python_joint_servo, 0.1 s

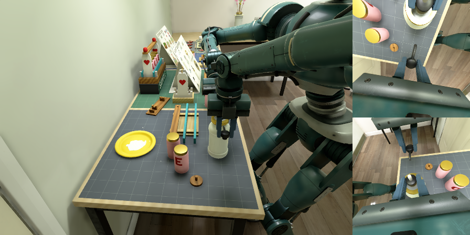R joints 72 50 -88 128 78 -38 -7, 356 -6 941, 11 76 -64, 99 -13 2, 26. L joints 114 31 -119 117 -78 68 152, 382 110 937, 0 1 -100, -96 28 0, 26. Torso joints 379. Base. Camera 586 569 1316, -11 -83 -54, -99 16 -5
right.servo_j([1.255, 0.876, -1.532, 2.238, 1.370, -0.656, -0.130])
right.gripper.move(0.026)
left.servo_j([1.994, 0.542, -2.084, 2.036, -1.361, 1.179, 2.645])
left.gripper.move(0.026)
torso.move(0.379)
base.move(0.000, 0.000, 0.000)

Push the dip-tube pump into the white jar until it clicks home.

right.servo_j([1.239, 0.861, -1.549, 2.219, 1.345, -0.660, -0.126])
right.gripper.move(0.000)
left.servo_j([1.993, 0.542, -2.083, 2.030, -1.357, 1.181, 2.638])
left.gripper.move(0.000)
torso.move(0.378)
